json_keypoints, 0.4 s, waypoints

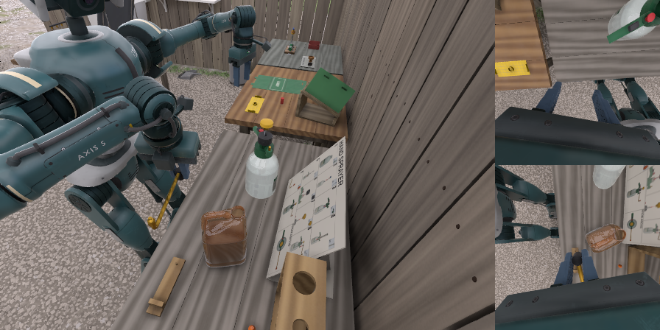R 359 -199 349, -4 24 -97, 99 15 0, 17. L 359 326 346, -2 1 -100, -30 -96 0, 59. Base. Camera 594 -553 746, -16 72 -68, 97 25 3
{"right": {"points": [363.2, -227.4, 465.8, 340.3, -201.5, 349.4, 376.8, -195.8, 349.3]}, "left": {"points": [361.0, 325.3, 465.6, 347.2, 288.3, 345.6, 370.5, 363.8, 345.6]}, "base": [0.0, 0.0, 0.000]}

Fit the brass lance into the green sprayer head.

{"right": {"points": [402.5, -167.3, 568.0, 386.3, -141.2, 451.5, 405.8, -136.9, 451.5]}, "left": {"points": [361.5, 325.1, 466.5, 347.7, 288.0, 346.5, 371.0, 363.5, 346.5]}, "base": [-0.2, 0.1, 0.000]}
